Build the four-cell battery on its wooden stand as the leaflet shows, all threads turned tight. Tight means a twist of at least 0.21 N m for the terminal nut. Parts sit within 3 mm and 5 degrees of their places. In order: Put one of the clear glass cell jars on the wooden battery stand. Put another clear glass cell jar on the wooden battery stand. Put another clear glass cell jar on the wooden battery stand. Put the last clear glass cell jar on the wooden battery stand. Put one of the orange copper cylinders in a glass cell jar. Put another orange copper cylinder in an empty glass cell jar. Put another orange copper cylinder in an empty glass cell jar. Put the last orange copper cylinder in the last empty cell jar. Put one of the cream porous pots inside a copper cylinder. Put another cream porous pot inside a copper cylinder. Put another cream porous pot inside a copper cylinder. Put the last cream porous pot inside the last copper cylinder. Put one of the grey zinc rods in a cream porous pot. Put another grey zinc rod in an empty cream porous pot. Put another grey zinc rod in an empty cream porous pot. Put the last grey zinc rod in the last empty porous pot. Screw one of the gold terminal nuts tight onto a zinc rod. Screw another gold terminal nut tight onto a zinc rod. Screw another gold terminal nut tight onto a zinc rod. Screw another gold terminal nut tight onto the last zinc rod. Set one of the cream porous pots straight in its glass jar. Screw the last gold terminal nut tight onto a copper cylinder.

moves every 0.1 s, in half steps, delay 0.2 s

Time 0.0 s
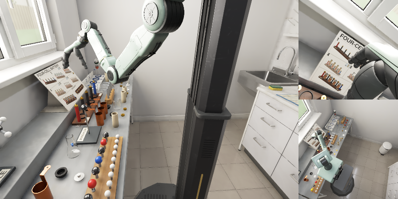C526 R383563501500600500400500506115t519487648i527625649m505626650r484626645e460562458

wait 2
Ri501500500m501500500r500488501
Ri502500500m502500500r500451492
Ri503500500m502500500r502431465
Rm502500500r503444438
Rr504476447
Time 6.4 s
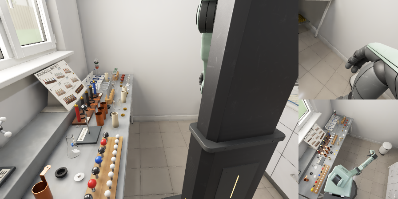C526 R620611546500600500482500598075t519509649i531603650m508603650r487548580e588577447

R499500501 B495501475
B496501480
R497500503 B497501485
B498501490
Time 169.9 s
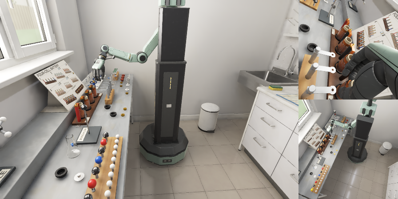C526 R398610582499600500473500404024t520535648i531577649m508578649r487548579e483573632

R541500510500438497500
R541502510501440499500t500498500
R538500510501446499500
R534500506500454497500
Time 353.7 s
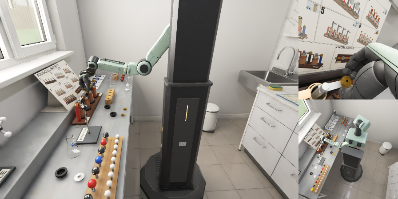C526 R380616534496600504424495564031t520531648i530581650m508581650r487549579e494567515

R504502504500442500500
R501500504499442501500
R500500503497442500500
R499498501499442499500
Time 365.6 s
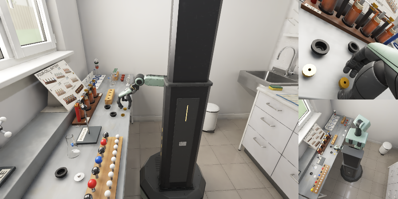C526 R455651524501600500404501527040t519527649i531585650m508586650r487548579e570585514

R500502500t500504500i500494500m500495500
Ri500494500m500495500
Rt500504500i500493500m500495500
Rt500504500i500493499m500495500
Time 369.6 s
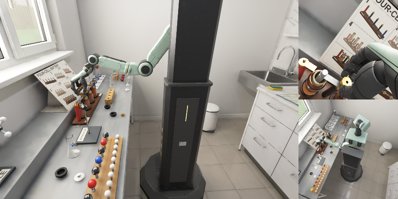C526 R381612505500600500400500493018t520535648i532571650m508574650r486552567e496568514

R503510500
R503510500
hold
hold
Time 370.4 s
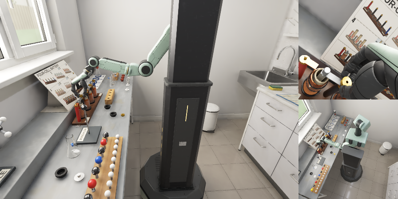C526 R381615505500600500400500494019t520535648i531572650m508574650r486552567e496569514

hold
Rt500499500i500501500m500501500
Rt500497500i500503500m500503500
R501498516t500496500i500504500m500504500
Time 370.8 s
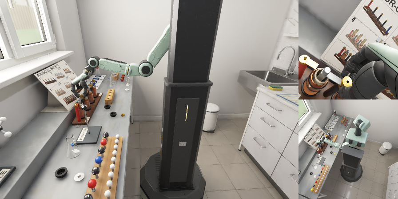C526 R381616505500600500400500494022t520533649i532574650m508576650r486552567e496569514

R501500544t500497500m500504500r500499501
R491500542t501500500i500503500m500502500r500498503
R476500510t500502500i499501499
R472498474i499502499r500499505
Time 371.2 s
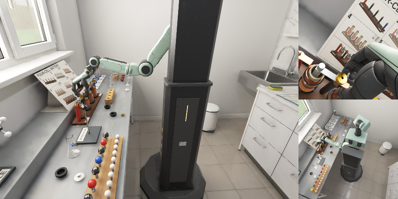C526 R380616512500600500400500494030t520530649i532578650m508580650r486551569e496568517

R485498450i499501500r501499506
R500498443r501499506
R510500442t509506500
R523498455t511512499
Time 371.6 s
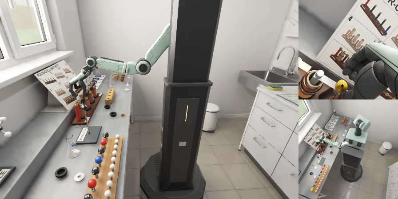C526 R377616505501600500400501494039t511522649i531580650m508580650r487549576e492566514

R541500482t506509499
R547502510t500502500r500500501
R531498534t498499500r500499502
R513498550
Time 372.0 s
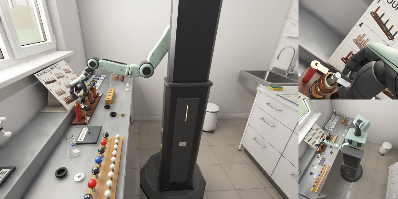C526 R384616499500600500400500494028t522534648i531580650m508582650r487549577e500571512

R501504564t499498500m498491498r500500501
R491504562m497484496
R480504551m499485496
R469502523i498489498m500496499
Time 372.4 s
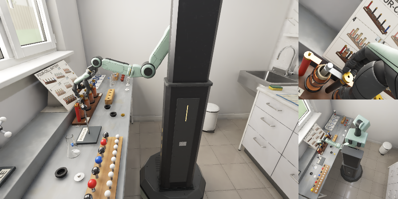C526 R384615509499600500400499493034t520532648i533589651m508581650r487548579e500571516

R462498490m501502501
R468498465i500499500
R483500449i500501500
R500500446m500501500
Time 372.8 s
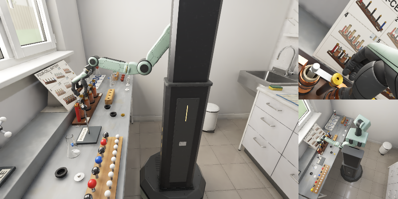C526 R377616509501600500400501494029t518530648i531579650m508579650r487549579e492566516

R513500442t509507500i500501500
R523498452t511512500
R540500480t505509499
R545502514t500501500r500500501
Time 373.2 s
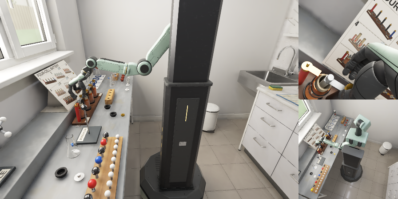C526 R379615499500600500400500494029t520531649i531580650m508580650r487549579e495567511

R532498538
R514498551
R501504564501500499500t499499500m498491498
R490506561m497484496
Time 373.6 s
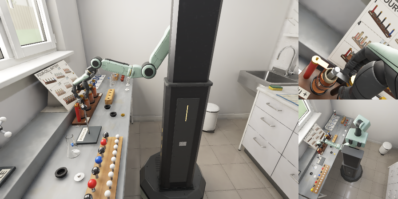C526 R386615503499600500400499493035t520533649i531580650m511594653r487549580e501572513

R479506549i498494499m498485496
R469502525i497489498m500496498
R463498491m500502500
R468500465i500499500m501504501
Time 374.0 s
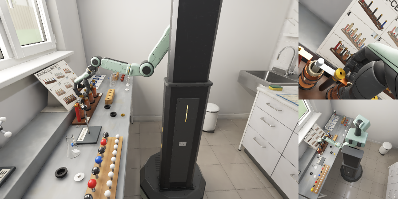C526 R381616513500600500400500493027t520532649i531580650m507577648r487549580e496568517

R483500449i501501500
R500498446i501501501
R511500441t510506500
R523498452t512511499
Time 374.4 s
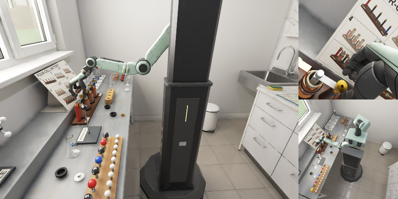C526 R377616505501600501400501493038t510523649i531580650m508580649r487549580e492566514

R540500480t507510499
R545502511t500502500
R531500537t498499501
R514498551
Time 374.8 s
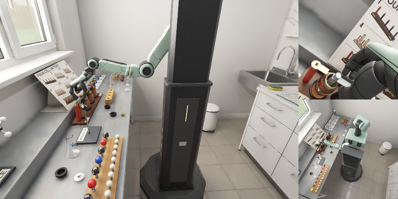C526 R384616499500600501400500493027t522534648i531580650m509581650r487549580e500571512

R501502564m498492498
R490504561m497484497
R479504549i497494498m498485496
R470502524i496489498m500496499
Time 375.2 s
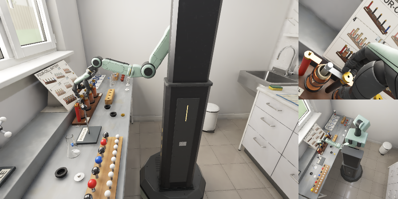C526 R384616509499600500400499492034t520532649i534589652m508582650r487549580e500571516

R462500493i498494498m500502500
R468500465i500499500m501503501
R483500449i501502501
R502498445i501502501m500501501
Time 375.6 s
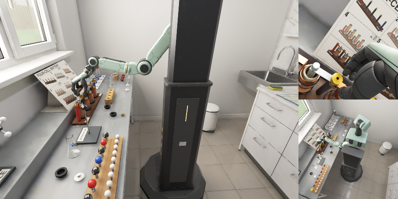C526 R377616510500600500400500493028t518531649i530578649m508579649r487549580e492566516

R511498441t510505499
R523498452t513511499
R540500480t506509499
R545504511t500502500
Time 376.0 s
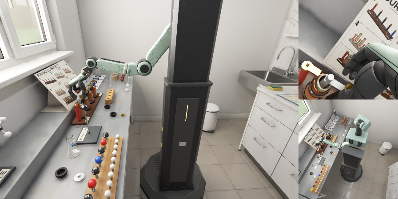C526 R379616499500600501400500493030t520531649i531580650m508580650r487549580e495567511

R531500537t498499500
R514498551
R501502564m498492497
R490504561t499499500m498484496
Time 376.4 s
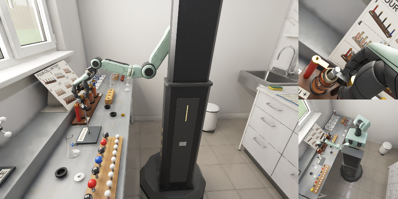C526 R385615503499600500400499492035t520533649i531580650m510593653r487549580e501572513

R479504549m499486495
R470502524i497489498m500496499
R462498490m500502501
R468498465i500499500
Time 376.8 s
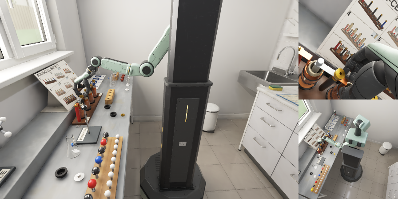C526 R381616513500600500400500493027t520532648i531580650m508577648r487549580e496569517

R485500450i500502500
R500500446
R511500441t509506500i500501500
R523498452t512512500
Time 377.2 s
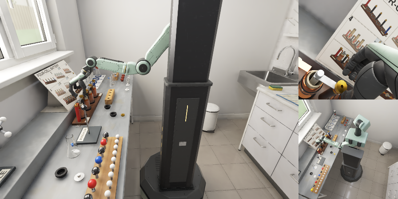C526 R377616505501600501400501493038t510522649i530580650m508580650r487549580e492566514

R540500480t507510499
R547502513t501502500
R532500538t498499500
R513498552t497498500m500499500
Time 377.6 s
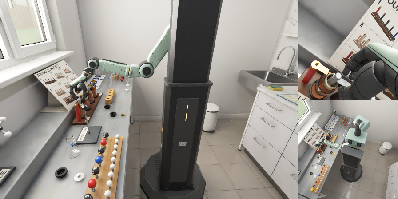C526 R384616499500600501400500493027t522534648i530580650m508581650r487549580e500571512

R501502564m499491498
R490504561m498484496
R479504549i498493499m499485495
R479502530i498489498m500496498
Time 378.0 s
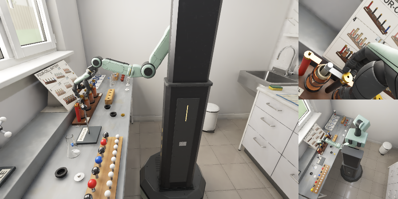C526 R384616509499600500400499492033t520533648i532589651m508581650r487549580e500571516

Rm500502501
R496500499i500499500m500504502
Ri500502500m500503501
hold
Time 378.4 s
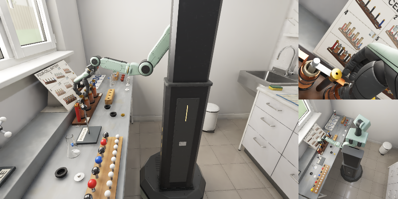C526 R381616513500600500400500493027t519532649i530578649m508579650r487549580e496569517

Ri500501500
R497498500
R482500487
R470500473
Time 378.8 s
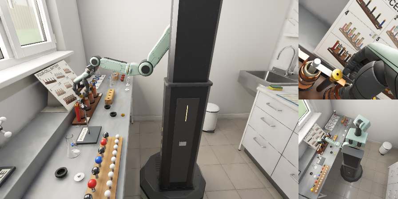C526 R381616513500600500400500493029t519532649i530580649m508580650r487549580e496569517

R479500459
R494500449
R506498443t506503500
R516498445t512508500
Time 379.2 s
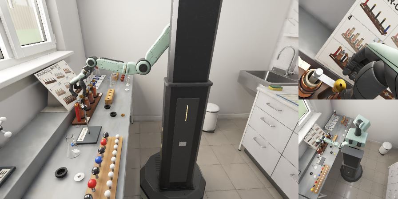C526 R377616506500600501400501493036t510525649i530580650m508580650r487549580e492566514

R530498465t511513499
R547502493t503505499
R541502524t499500500
R523498545t497498500
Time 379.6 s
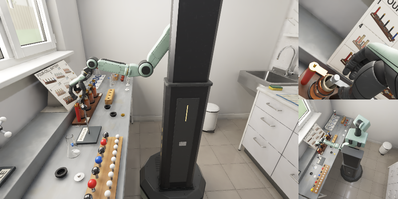C526 R383616498500600501400500493027t522534648i530580650m508580650r487549580e499570511

R507502558
R497504565m498487497
R484504555m499484496
R473504541i498491499m500490497
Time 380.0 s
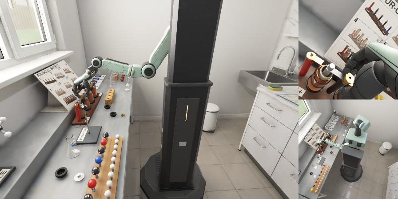C526 R384615507499600500400499492035t520532648i533588651m508585651r487549580e500571515

R466500508i498490499m500499500
R463498477i500497500m500503501
R475500455i500501500
R492500446
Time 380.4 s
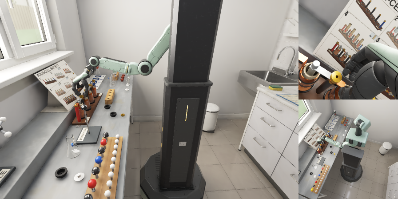C526 R378616511500600500400500493027t520532648i530578650m508578649r487549580e493566516

R509498443
R517498443t512509500
R530498465t511513499
R547502493t503505500
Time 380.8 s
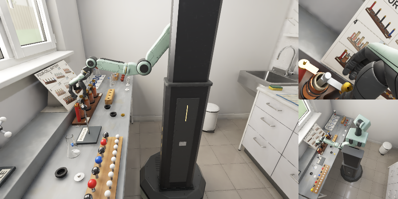C526 R379616500500600501400500493032t518529649i531580650m508580649r487549580e494567512

R541502527t499500500
R522498548
R505502559t498498500
R497506565m498488497
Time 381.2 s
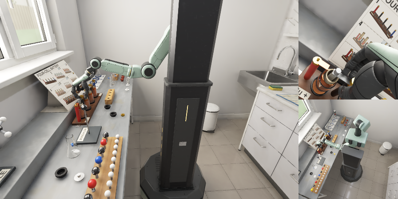C526 R386615501499600500400499492034t521533648i531580650m510591652r487549580e501572513

R484504555m498484496
R474504540i498491498m499490497
R466500508i498490498m500499500
R463498477i500498500m500503501
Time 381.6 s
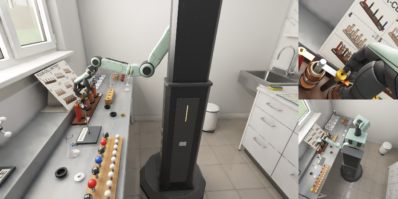C526 R382616512500600500400500493028t520532648i531581650m508577649r487549580e497569517

R475500455
R492500446i500502501m500502501
R507498442
R519498445t513509500
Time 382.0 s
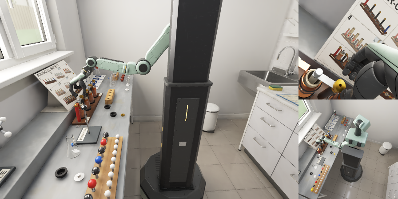C526 R377616506500600501400501493036t509525648i531580650m508580650r487549580e492566514

R531498463t514513500
R545502492t504505500
R540502526t499500500
R522498548t497498500
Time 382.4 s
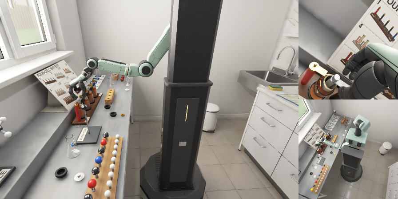C526 R383616498500600501400500493027t523534649i530580650m508580650r487549580e499570511

R507500561
R496504569m498489497
R484504558m498483495
R473502544i497492498m499487496
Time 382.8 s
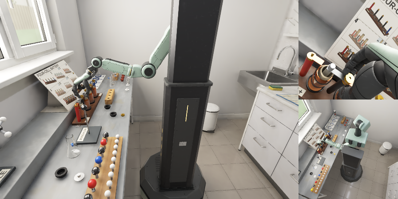C526 R384616507499600500400499492036t520532649i533588651m508587652r487549580e500571515

R466500508i498491498m500499500
R463498477i500497499m500503501
R476500453i501500500
R492500443m500502501
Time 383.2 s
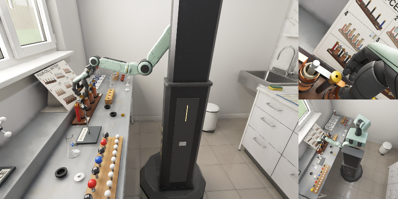C526 R378616511500600500400500493027t520532649i530579649m508578649r487549580e493566516

R507498442
R517498443t514507500
R531498463t513513500
R547502493t504505500
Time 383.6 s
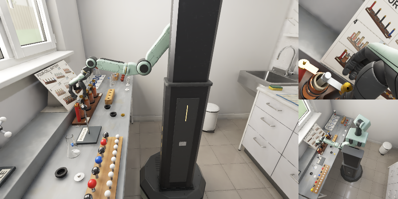C526 R379616500500600500400500493032t518529649i531579650m508580650r487549580e494567512

R541502527t499500500
R522498548t497498500
R507502561
R497504568m498488497
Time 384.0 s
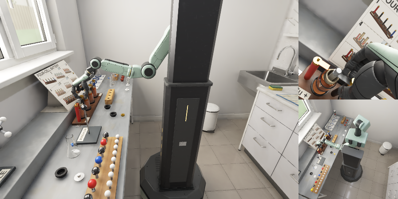C526 R386615501499600500400499492034t521533649i531580650m510591653r487549580e501572513

R484504555i499500500m498483495
R474502542501502499500i497492499m499487496
R487500504499486504500i497490499m500499500
R499498470499472510500i499497500m500503501
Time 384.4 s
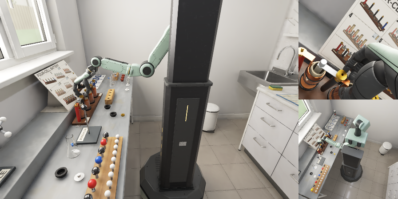C526 R382616512500600500400500493028t520532649i531582650m508577648r487549580e497569517

R504502462500466508500i500501500
R504500467499466504500m500502501
R503498483499478501500i501499499
R500498497
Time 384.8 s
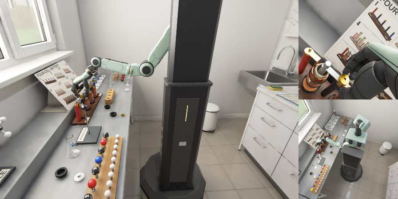C526 R382616506495600499405495469029t520532649i530580650m508580650r487549580e498570517

R500500503
hold
Rt500502500m500497500
Rt500506500i499497501m500494500
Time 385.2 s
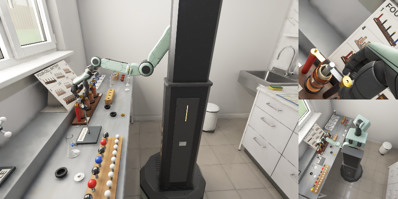C526 R382616505495600498406494466029t520532649i531580649m508580650r487549580e497569518

R500500503
Rt500505500i500495500m500500499
R501500501500504500500t499500500i500494500
R500500500500520500500t500501499i500498499m500497499
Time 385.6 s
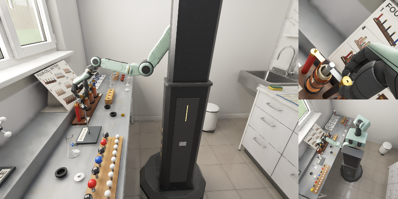C526 R382616506495600498406494466022t520536649i531577650m508577651r487549580e497569518

R501500499501536499500t501512497i499494498m500491498r500500498
R501500499501548499500t502523493i498490497m500488496r500500496
R501500499500556500500t504531488i498486495m499484493
R501500499500558500500r500500496
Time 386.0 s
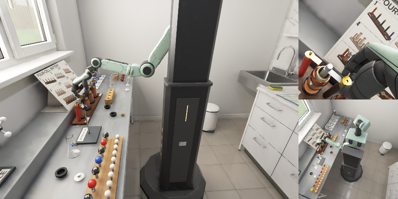C526 R382616505495600500401495490018t518538649i531575650m508576650r487549578e499571515

R500498500501558501500t507529489r500500497
R500498500501556501500m500483493r500500497
R499498499500554500500t510528489i496487495r500500497
R499498499500554500500
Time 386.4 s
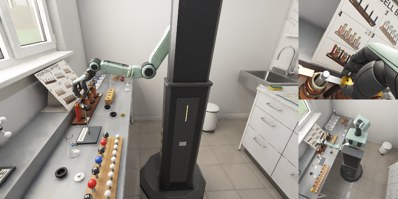C526 R382616505495600502406495533016t515540648i532574649m507576650r487549573e500571509

R499498499501554499500t511528490r500501497
R500498500501552499500
R500498500500550500500t513529489i497485495r500501497
R499498499500546500500
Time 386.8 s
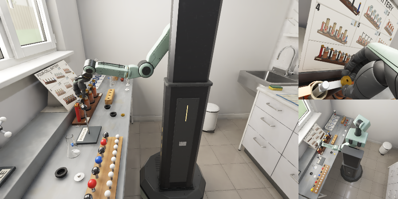C526 R382616505496600504426495567017t515539648i531576650m508575650r487550570e494566503

R499498496500538500500m499486494r499501498
R497498497500524500500
R499498499
Rt514529489i496484495r500501500
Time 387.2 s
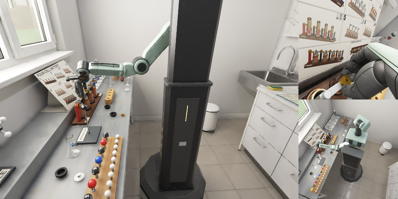C526 R382616505497600505447495585016t515539648i532575650m508574650r486551567e487560499

hold
R499498499500500500500t512524492i497486496m500490495
Rt504509498i499494499m500497499
Rt498500500i501499500m500502501r500499500
